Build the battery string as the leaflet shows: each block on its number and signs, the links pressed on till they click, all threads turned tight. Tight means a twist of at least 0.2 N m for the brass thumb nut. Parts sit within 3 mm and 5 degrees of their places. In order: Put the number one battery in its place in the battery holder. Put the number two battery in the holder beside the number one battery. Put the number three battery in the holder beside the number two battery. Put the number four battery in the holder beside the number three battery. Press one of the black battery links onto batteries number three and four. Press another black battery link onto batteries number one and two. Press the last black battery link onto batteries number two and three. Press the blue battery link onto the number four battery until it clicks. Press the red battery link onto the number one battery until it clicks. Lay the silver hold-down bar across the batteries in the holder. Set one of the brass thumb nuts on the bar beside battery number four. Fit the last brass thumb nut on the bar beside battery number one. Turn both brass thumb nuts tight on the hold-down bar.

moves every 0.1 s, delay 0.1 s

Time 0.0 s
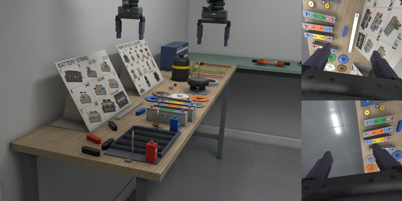C516 R560541592500600500406500533094e613420579 L476541624500600500406500533094e424426598

hold
R500497500 L500497500
R500490500e500491500 L500490500e500491500
R500482500e500482500 L500483500e500482501
R500477501e500477500 L500477501e500478500
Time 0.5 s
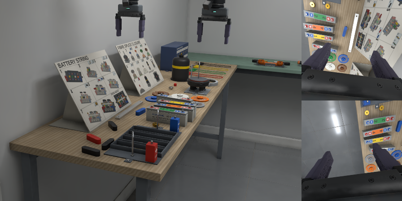C516 R560537592500600500406500533094e614418579 L476538624500600500406500533094e424424598

R500476500e500477499 L500476499e499477498
R500477500e500478499 L500477500e500478498
R500481500e500481500 L500481500e500481500
R500488500e499486503 L500487500e501484503
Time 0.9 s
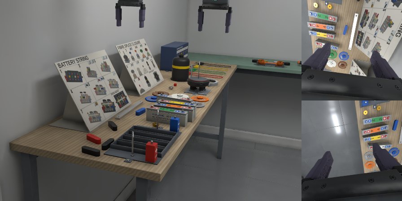C516 R560527592500600500406500533094e614408579 L476527624500600500406500533094e424414597

hold
hold
R500500499
hold
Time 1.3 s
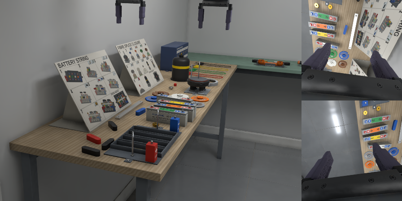C516 R560525592500600500406500533094e613404580 L476525624500600500406500533094e424410598

hold
B502500500
B512498500
B526496500
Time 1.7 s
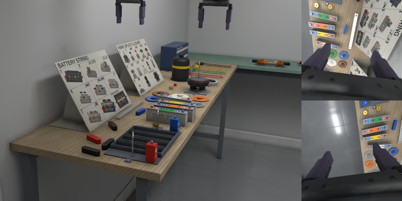C516 R560525593500600500406500533094e614404581 L477525626500600500406500533094e425410600

B536496500
B534496500
B522497500
hold
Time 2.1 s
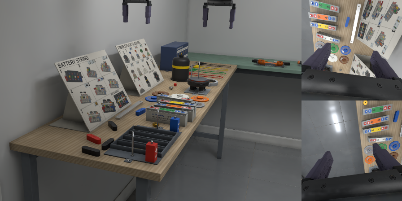C516 R567525606500600500406500533094e621404594 L484525639500600500406500533094e431410612

hold
R499500499
hold
hold
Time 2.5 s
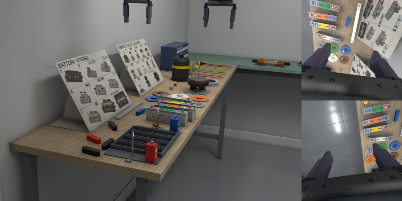C516 R567525605500600500406500533094e620404593 L483525638500600500406500533094e431410612

hold
B502499500
B510494500
B521487500
B533481500
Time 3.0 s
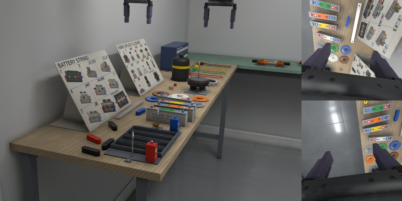C516 R568525606500600500406500533094e622404594 L484525639500600500406500533094e432410613

B541476500
B547472499
B551470499
B552469500
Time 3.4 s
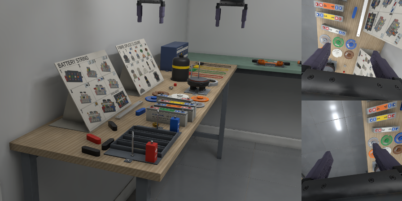C516 R583525619500600500406500533094e637404607 L500525652500600500406500533094e448410626

B550471500
B545473500
B538478500
B529483500
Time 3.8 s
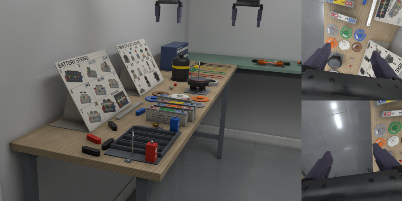C516 R604525637500600500406500533094e657404624 L520525669500600500406500533094e468410643

B518489500
hold
hold
hold
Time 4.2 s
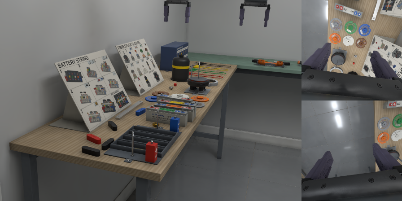C516 R612525643500600500406500533094e665404630 L528525676500600500406500533094e476410649

hold
hold
L495504497500500500460
L489510493500500500460
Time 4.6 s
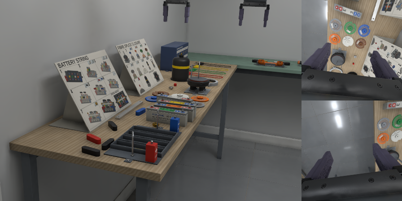C516 R611525643500600500406500533094e665404630 L528525675500600500406500533094e475410649

L479518488500500500460
L471525483
L466531478500500500474e474526473
L466534476e480519475
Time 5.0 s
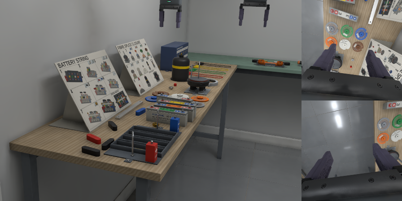C516 R611525643500600500406500533094e665404630 L517535669500600500406500533057e464420640

L469535476e489508484
L472534477
L476534477
L481535477
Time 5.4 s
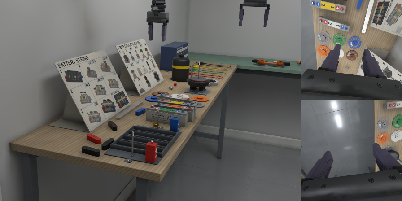C516 R611525643500600500406500533094e665404630 L504548661500600500406500533053e461423636

L487535478
L494534479
L501534480
L507535481
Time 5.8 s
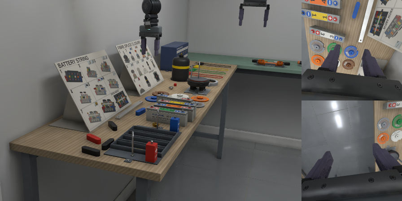C516 R611525643500600500406500533094e665404630 L498564651500600500406500533053e458433633

L514535482
L520534483
L526534483
L530535483
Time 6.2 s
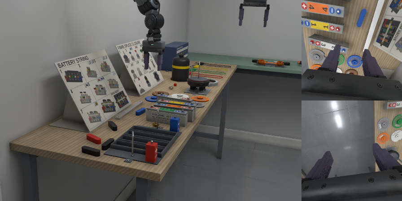C516 R611525643500600500406500533094e665404630 L503580643500600500406500533053e455454624

L535535484
L539534485
L540532487
L536529488500499500500
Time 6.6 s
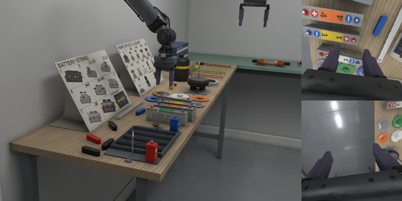C516 R611525643500600500406500533094e665404630 L518595635500600500406500533053e461479613

L526521491500493500500
L517513495501485500500
L507506498501473500500
L502501498500463500500
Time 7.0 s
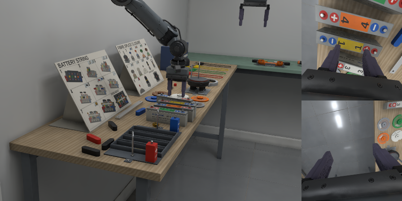C516 R611525643500600500406500533094e665404630 L531605631500600500402500522053e468493607

L500500500500457500500
L501500500500455500500
L500500500500454500500
L500500501500453500500
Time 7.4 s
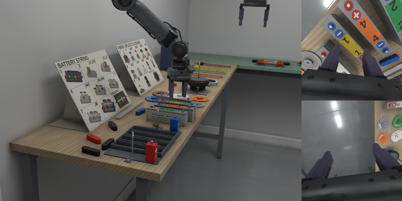C516 R611525643500600500406500533094e665404630 L531606630500600500408500460053e471497598

L499500500500456500500e511508474
L500500500500462500500e515509471
L500500501500473500500e518510469
L501500499500484500500e517508474
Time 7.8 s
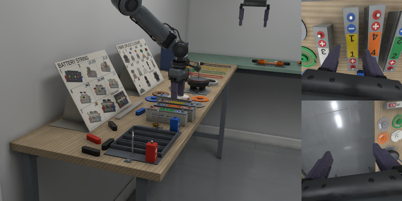C516 R611525643500600500406500533094e665404630 L531606630500600500453500412053e476501585

L499500500500493501500
hold
L500500501501500500500
hold
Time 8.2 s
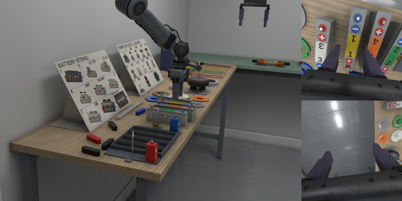C516 R611525643500600500406500533094e665404630 L531606630500600500467499406053e480503578

hold
L500503501
L500507500
L500512500
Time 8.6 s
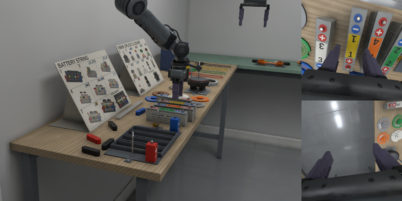C516 R611525643500600500406500533094e665404630 L531606630500600500467500406053e480503578

L501517500
L500520499
L500520499500499500460
L500515500500499500460
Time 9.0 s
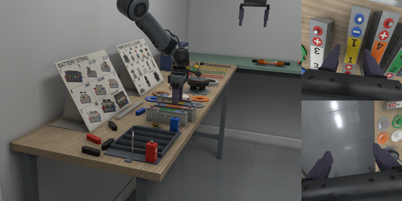C516 R611525643500600500406500533094e665404630 L531615630500600500467500406053e483506580

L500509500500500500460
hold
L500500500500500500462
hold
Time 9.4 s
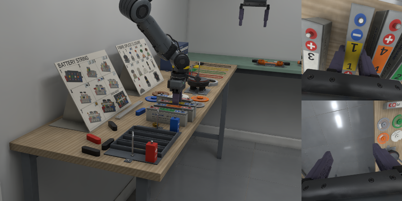C516 R611525643500600500406500533094e665404630 L531618630500600500467500405034e484507581

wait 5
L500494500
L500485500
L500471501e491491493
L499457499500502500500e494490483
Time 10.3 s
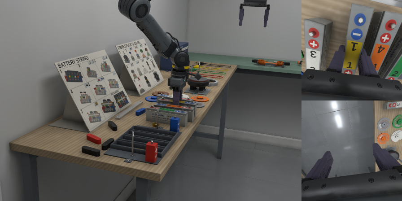C516 R611525643500600500406500533094e665404630 L531614630500600500467500405035e483506580

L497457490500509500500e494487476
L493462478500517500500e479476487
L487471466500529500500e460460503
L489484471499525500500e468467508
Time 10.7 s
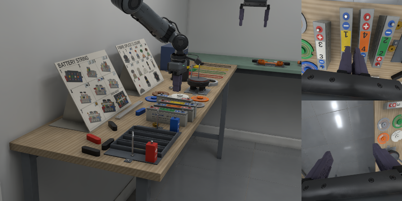C516 R611525643500600500406500533094e665404630 L528594622500600501443501418000e471493574

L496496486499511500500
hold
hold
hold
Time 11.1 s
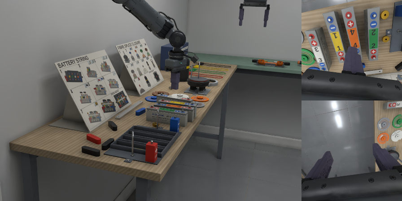C516 R611525643500600500406500533094e665404630 L527593618500600500435500424000e468490575

L500500500500500500540
L500500500500500500540
L500500500500500500540
L500500500500500500540
L500500500500500500540
L500500500500500500540
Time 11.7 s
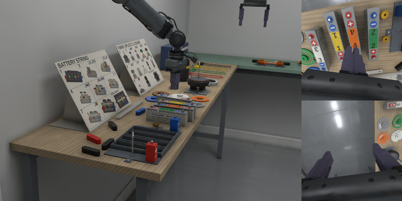C516 R611525643500600500406500533094e665404630 L527593618500600500435500424018e468490575

L500500500500500500527
hold
hold
hold
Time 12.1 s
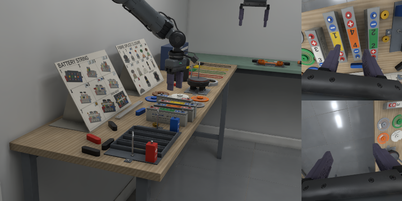C516 R611525643500600500406500533094e665404630 L527593618500600500435500424052e468490575

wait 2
L502505505500496500500
L504512511500490500500
L507520519500483500500
L509525525500478500500
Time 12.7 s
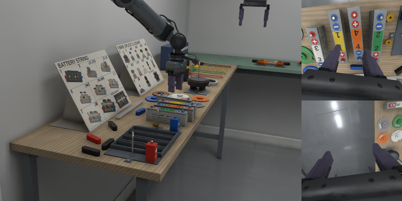C516 R611525643500600500406500533094e665404630 L528599623500600500448500415052e474496574

L508522522500481500500
L505514514500487500500
L502507506
L501502502
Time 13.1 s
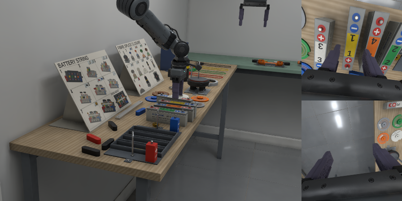C516 R611525643500600500406500533094e665404630 L531605629500600500467500406052e482504574

hold
L500499500500500500500
hold
L500501500
L499503500
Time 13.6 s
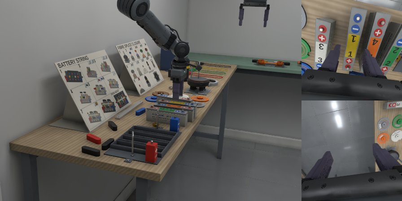C516 R611525643500600500406500533094e665404630 L531606630500600500467500406052e482504574

L499507500
L500513499e499501506
L501518500500499500500e500503508
L500520500
